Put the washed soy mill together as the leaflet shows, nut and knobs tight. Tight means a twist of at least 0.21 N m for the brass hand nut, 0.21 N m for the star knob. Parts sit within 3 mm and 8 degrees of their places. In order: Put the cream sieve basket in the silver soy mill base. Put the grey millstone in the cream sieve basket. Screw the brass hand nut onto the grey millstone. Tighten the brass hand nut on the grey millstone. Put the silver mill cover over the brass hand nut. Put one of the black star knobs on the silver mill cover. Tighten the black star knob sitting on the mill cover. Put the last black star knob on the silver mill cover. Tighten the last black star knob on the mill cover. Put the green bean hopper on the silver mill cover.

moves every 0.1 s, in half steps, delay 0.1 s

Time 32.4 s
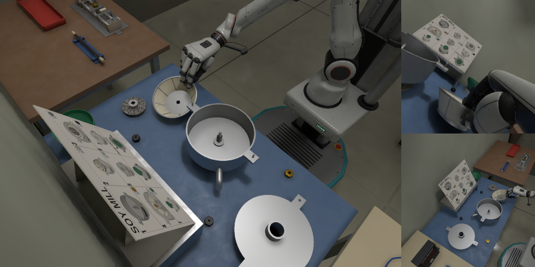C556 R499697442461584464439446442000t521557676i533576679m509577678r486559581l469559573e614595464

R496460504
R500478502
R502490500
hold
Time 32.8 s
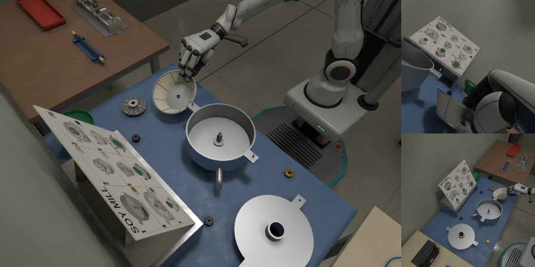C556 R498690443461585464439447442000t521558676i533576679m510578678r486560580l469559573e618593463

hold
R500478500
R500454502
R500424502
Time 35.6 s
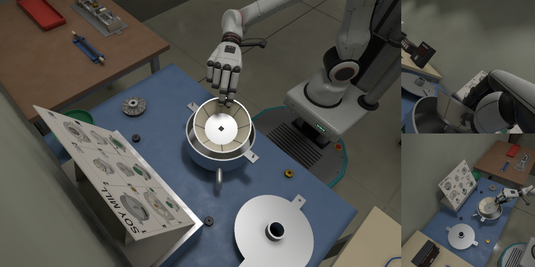C556 R531670393487579440485438423000t521558676i533576679m508578678r485561579l468559572e628589454

R498514502496504494500
R498520502494506494500
R500524502
R502524502
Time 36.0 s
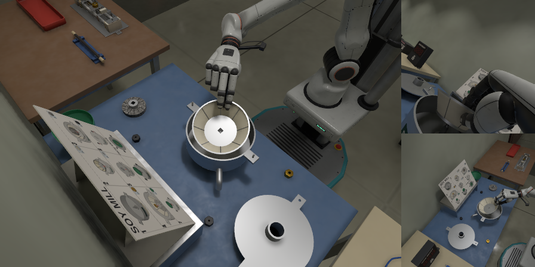C556 R530673394488578438480437425000t521558676i533576679m508578678r485561579l468559572e627590454

R502528502
R502528506502500500500
R503528508508500499500
R505524508516498497500
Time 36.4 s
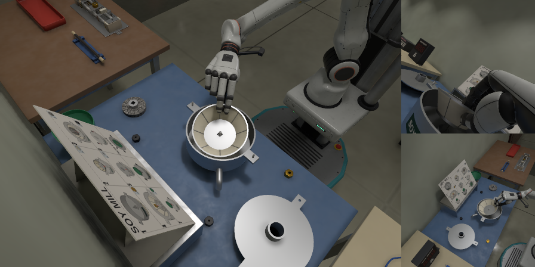C556 R530680394488579439480438424000t521558676i533576679m508577678r485561579l468559572e623591454

R504522504524498494500
R502520500531500492500
R500520494535500492500
R500518494535500492500
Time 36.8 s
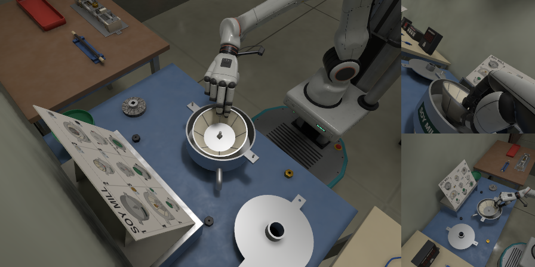C556 R531686395494589455478455413000t521557676i533576679m508576677r485561579l468559572e625590453

R500518496532500494500
R498514496526500496500
R500512496520498497500
R500508498514500499500i498489496m500490495
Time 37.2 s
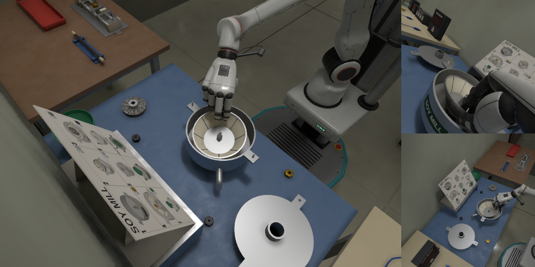C556 R531690395498597475477476406000t521555677i533574678m508576677r485561579l468559572e626590451

hold
hold
hold
Rt503519494i498492497m499493496
R502500500t501506498i499497499m499498499
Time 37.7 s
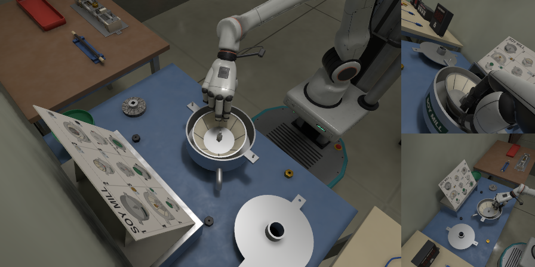C556 R531691395498598479477479405000t522555677i534574678m509575676r485561579l468559572e626590450

Rt500499500i500501500m500501500
Rt500499500i500502500m500501500
R500498500t500499500i500502500m501502500
Rt500498500i500503500m500503500
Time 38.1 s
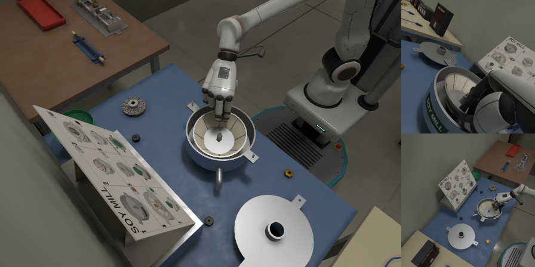C556 R531691395498598480477480405002t521552677i533576678m509576677r485561579l468559572e626590450

Rt500495499i500507500m500507500r500499502l500499502
Rt500493499i500508500m500507501
Rm500505501r500497509l501499506
R502500504t500492501r500498506l502496506
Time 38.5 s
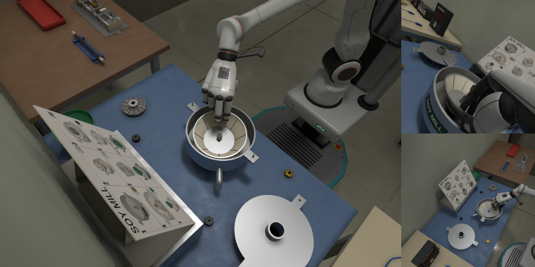C556 R531691395498598480477480405008t522552676i533582678m509583677r485560581l468558573e626590450

R502500506t499491502l502498508
Rt499490502r501498505l501499506
Rt499489502
Rt499489502r500499504l501500503
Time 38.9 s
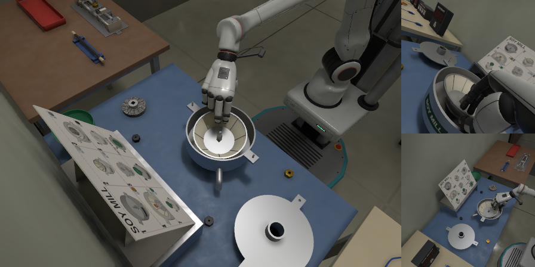C556 R531691394498598480477480405011t522552675i533584678m509584677r486557588l470555582e626590450

Rt499488503r500500502
R501498508t499487503r500501502
R503492510t499487503r500501502
R503482512t499487502
